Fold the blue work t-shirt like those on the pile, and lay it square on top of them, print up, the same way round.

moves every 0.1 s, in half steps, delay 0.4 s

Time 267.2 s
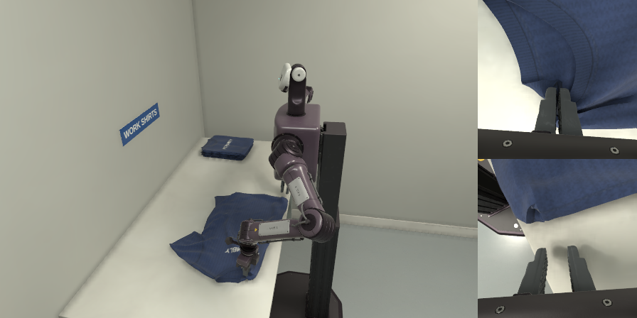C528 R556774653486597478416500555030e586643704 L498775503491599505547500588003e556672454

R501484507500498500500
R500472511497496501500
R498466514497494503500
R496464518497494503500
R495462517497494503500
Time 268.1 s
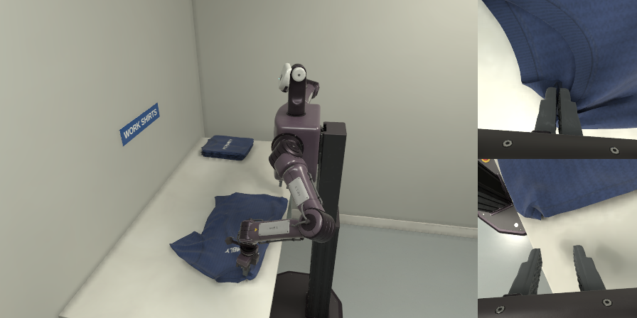C528 R555765657485596475414500551036e593635701 L498774503491599505547500588003e556672454

R459488519495494502500
R450490519494494504500
R442490522494492504500
R436490522495492502500
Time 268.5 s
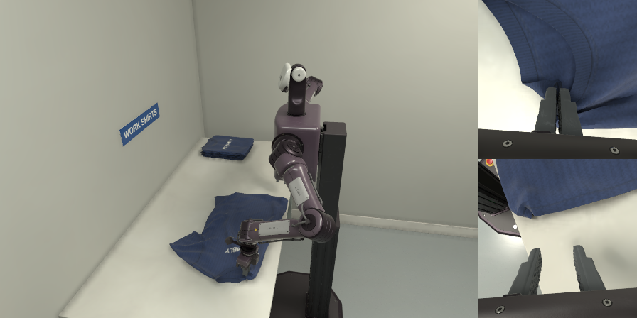C528 R551760660485594471412500547036e597630698 L498774503491599505547500588003e556672454

R431492522495494502500
R427494520494494504500
R428494518494492504500
R431496517494492504500
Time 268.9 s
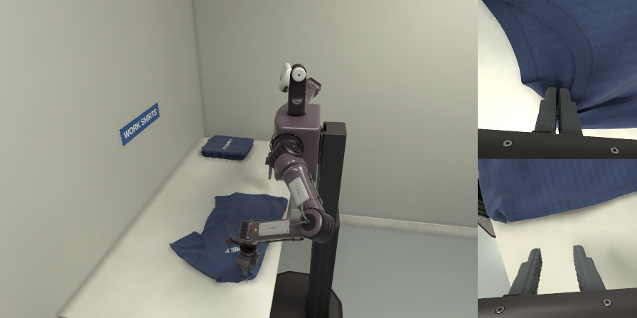C528 R539758665484593466409500542036e595633700 L498774504491599505547500588003e556672454

R436498515494494504500
R440500513492494503500
R440500511493494501500
R441502509495494502500
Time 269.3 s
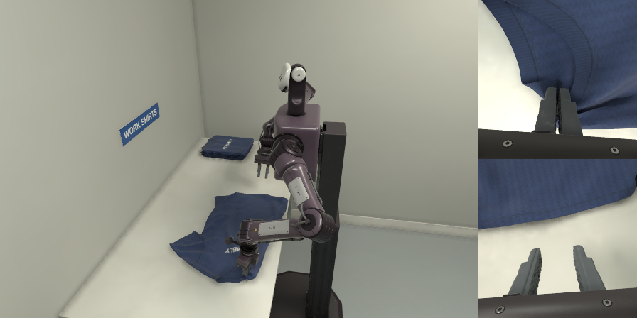C528 R523757670484591461407500537036e588640704 L498774504491599505547500588003e556672454

R442504507495494502500
R444506508495494502500
R446508509494494504500
R449508506495494502500
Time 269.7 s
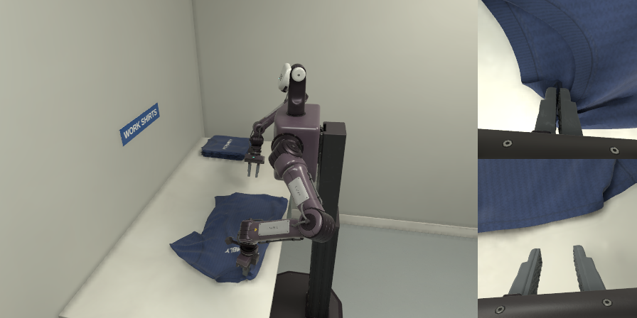C528 R509757673485588455405500532036e579647706 L498774504491599505547500588003e556672454

R453508503495496502500
R455508504495496502500e451518498
R459510504495496502500
R462508503497496503500
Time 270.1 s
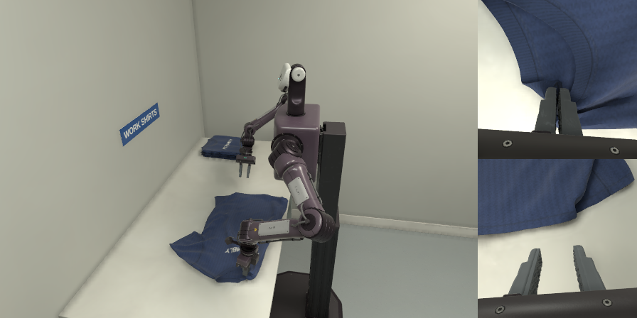C528 R496759674486585450404500528036e569654707 L498774504491599505547500588003e556671454

R469508501497496501500
R471506500497496501500
R478506499
hold
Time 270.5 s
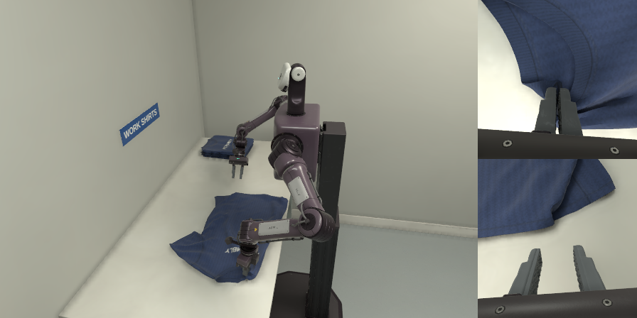C528 R486761675486583446403500524036e558658707 L498774504491599505547500588003e556671454

hold
hold
hold
hold
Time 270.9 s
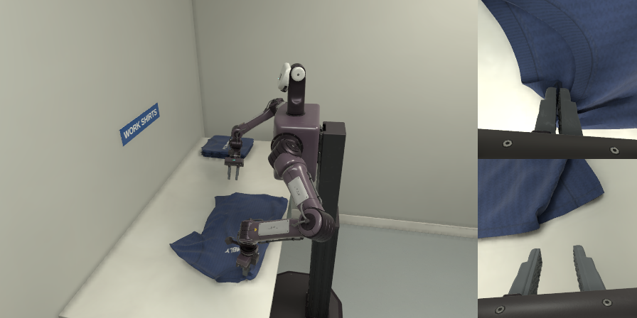C528 R480763675487582444403500522036e552662705 L498774504491599505547500588003e556671454

R501500498
hold
hold
R497500492504498500516
R493500486509494500500
